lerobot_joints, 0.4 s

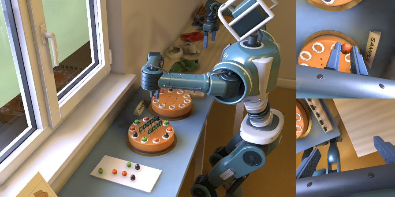R joints 117 75 -91 121 -70 108 -130, 338 -319 304, 0 0 -100, 0 -100 0, 110. L joints 96 32 -101 100 -86 81 -22, 455 109 142, 0 0 -100, 100 0 0, 21. Torso joints 375. Base. Camera -308 1497 1070, 43 -74 -51, -87 -50 -1
{"right_j1.pos": 117.3, "right_j2.pos": 74.7, "right_j3.pos": -91.1, "right_j4.pos": 121.3, "right_j5.pos": -70.2, "right_j6.pos": 107.5, "right_j7.pos": -130.4, "right_grip.pos": 100, "left_j1.pos": 96.0, "left_j2.pos": 31.9, "left_j3.pos": -101.1, "left_j4.pos": 100.1, "left_j5.pos": -86.4, "left_j6.pos": 81.2, "left_j7.pos": -22.4, "left_grip.pos": 19, "t1.pos": 374.8, "forward.pos": 0.0, "left.pos": 0.0, "turn_left.pos": 0.0}

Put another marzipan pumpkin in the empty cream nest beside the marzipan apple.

{"right_j1.pos": 117.4, "right_j2.pos": 74.7, "right_j3.pos": -91.0, "right_j4.pos": 121.2, "right_j5.pos": -70.0, "right_j6.pos": 107.6, "right_j7.pos": -130.4, "right_grip.pos": 100, "left_j1.pos": 91.4, "left_j2.pos": 18.2, "left_j3.pos": -102.1, "left_j4.pos": 85.8, "left_j5.pos": -88.0, "left_j6.pos": 78.2, "left_j7.pos": -22.7, "left_grip.pos": 16, "t1.pos": 373.8, "forward.pos": 0.0, "left.pos": 0.0, "turn_left.pos": 0.0}
